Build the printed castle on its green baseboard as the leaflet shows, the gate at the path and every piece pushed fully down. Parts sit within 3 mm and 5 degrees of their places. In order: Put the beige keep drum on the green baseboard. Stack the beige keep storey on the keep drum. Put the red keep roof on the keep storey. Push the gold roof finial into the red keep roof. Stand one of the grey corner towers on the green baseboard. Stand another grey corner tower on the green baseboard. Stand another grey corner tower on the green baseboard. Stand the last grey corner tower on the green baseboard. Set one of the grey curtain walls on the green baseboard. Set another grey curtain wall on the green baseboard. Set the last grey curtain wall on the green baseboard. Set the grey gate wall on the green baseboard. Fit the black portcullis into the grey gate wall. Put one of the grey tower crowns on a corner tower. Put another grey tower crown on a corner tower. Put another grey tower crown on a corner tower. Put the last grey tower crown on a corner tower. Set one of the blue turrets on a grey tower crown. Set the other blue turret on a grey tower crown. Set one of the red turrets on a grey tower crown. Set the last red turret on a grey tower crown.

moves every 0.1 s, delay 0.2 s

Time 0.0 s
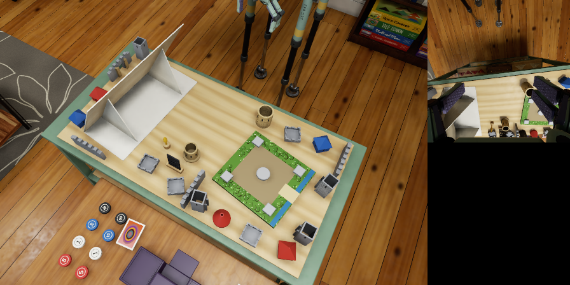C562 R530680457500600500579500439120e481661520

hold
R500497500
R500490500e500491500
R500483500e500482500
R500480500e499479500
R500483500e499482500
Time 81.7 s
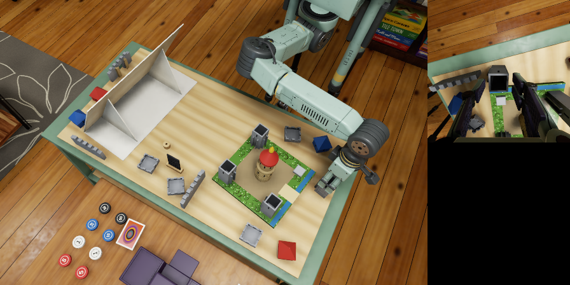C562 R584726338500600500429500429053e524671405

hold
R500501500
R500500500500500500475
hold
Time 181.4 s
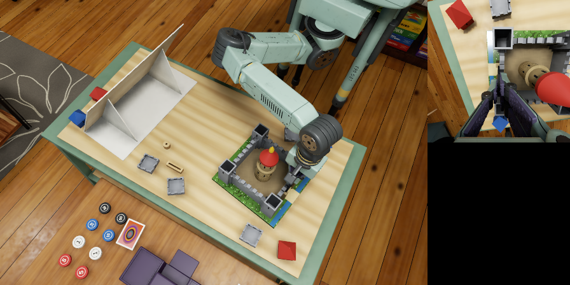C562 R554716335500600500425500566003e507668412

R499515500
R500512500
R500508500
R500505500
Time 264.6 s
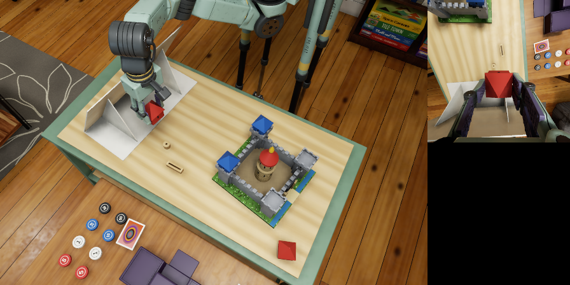C562 R454681370500600500435500424049e471657451

B498517500
B498520500
B497524500
B496528500
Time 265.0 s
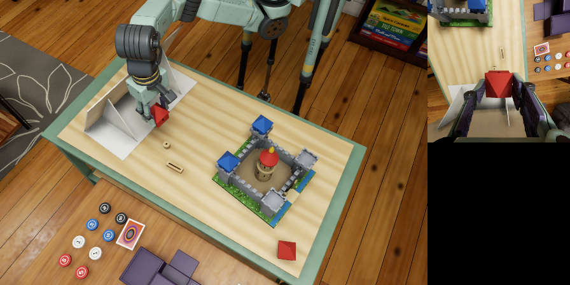C562 R459681367500600500435500424049e477657447

B496531500
B496534500
B496535499
B496537499
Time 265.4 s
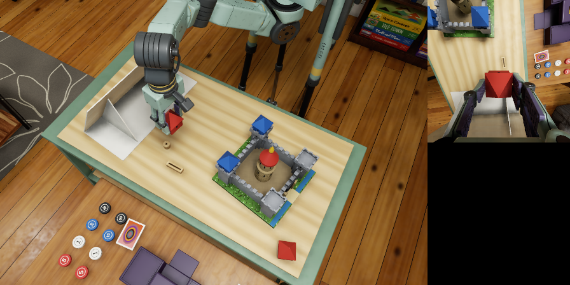C562 R471681361500600500435500424049e489657440

B495539500
B495541500
B494543500
B494543500
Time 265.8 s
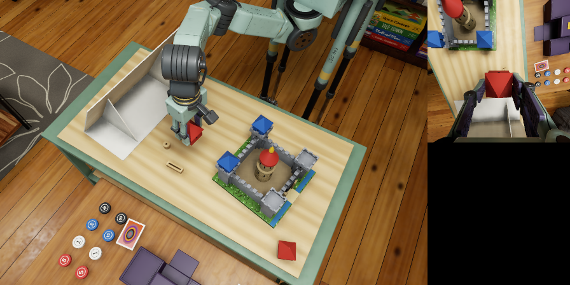C562 R485681352500600500435500424049e504657432

B495543500
B495544500
B495542500
B495540500
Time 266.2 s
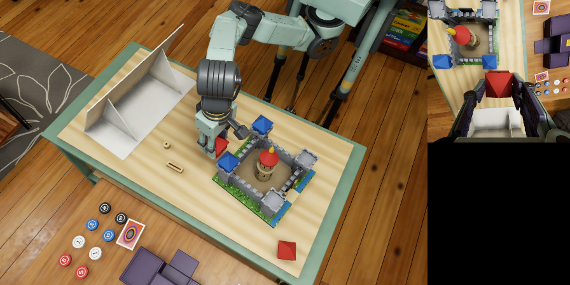C562 R502681343500600500435500424049e521657422

B495540499
B495537499
B496535500
B496532500
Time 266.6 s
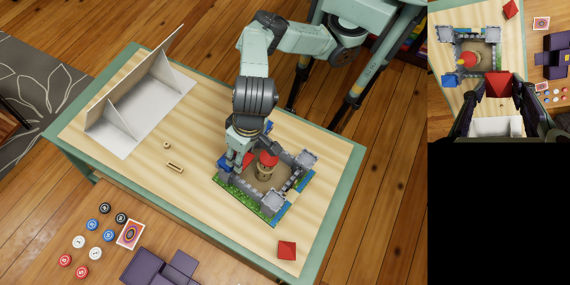C562 R517681333499600500435500424049e536657413

B496530500
B497527500
B497524500
B497520500
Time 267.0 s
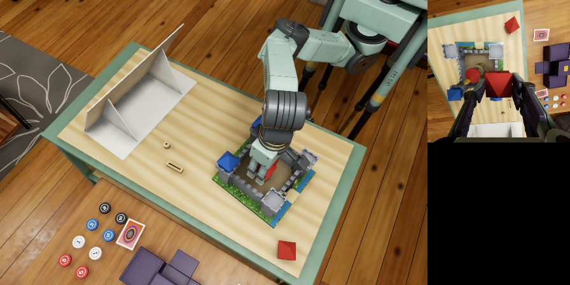C562 R529681326499600500435500424049e548657406

B498515500
B499511500
B499507500
hold
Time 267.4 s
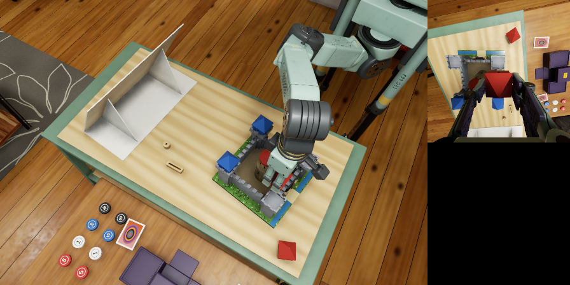C562 R536681322499600500435500424049e554657402

hold
hold
hold
hold
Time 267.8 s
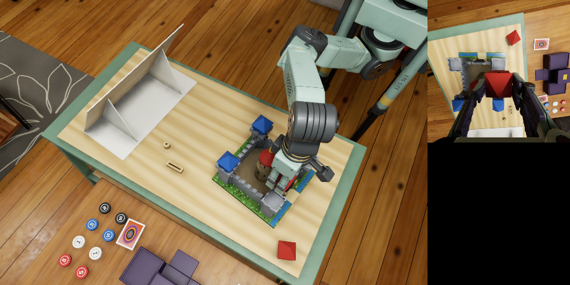C562 R537681322499600500435500424049e554657402

hold
hold
R501507500
R501515499
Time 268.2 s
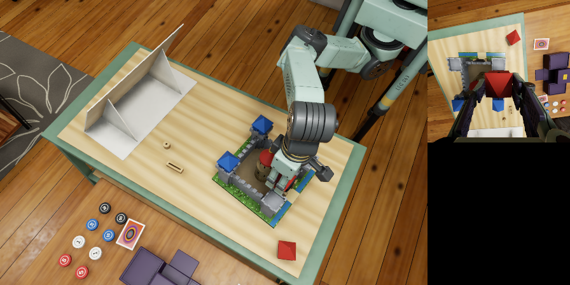C562 R537681322500600500435500424049e554657402

R501529498
R502540498500501499500
R503544498
R503543498
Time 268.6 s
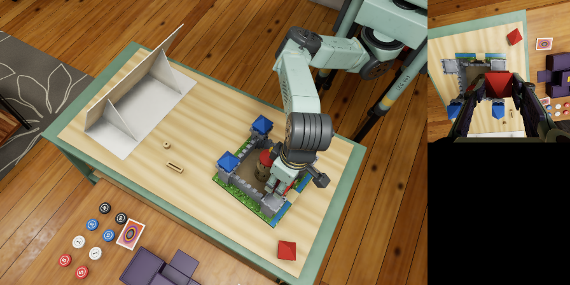C562 R538693321500600500435500424049e550662405

R502531498500501500500
R501517499
R501508500
R500503500
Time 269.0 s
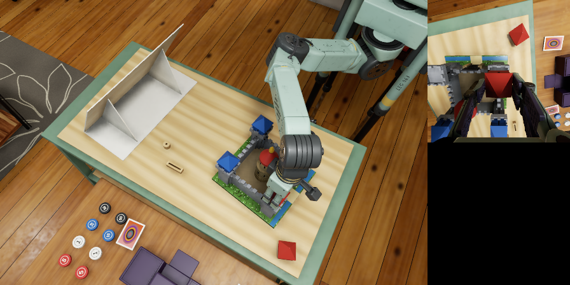C562 R539707320500600500434500425049e546669407

R500501500
hold
hold
R500500500
R500502500499500500500
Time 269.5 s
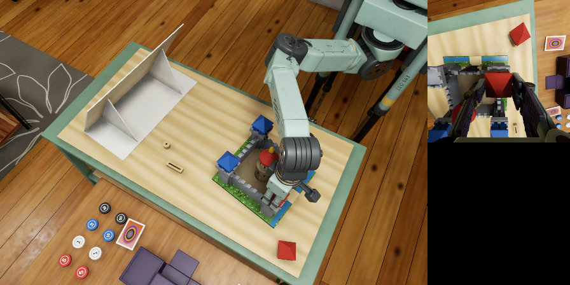C562 R539708320500600500434500425049e546669407

R500504500
R499504501
R499505501
R500506500
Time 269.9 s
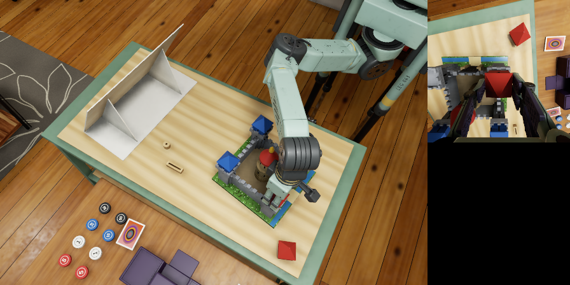C562 R539709320500600499434499425049e546670408

R500506500
R500505500
R500505500
R500505500
